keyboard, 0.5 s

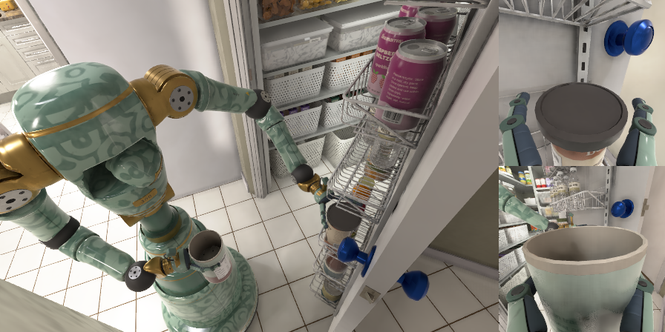R -156 559 269, 95 0 33, 33 0 -95, 66, tips 0 -35 96, 0 42 97. L 179 573 348, 49 0 -87, -87 0 -49, 83, tips 0 58 92, 0 -58 92. Camera 736, -8 72 69, 99 11 0

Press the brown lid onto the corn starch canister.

R> x15 L> x18 thumb 0 -10 3 index 0 13 3
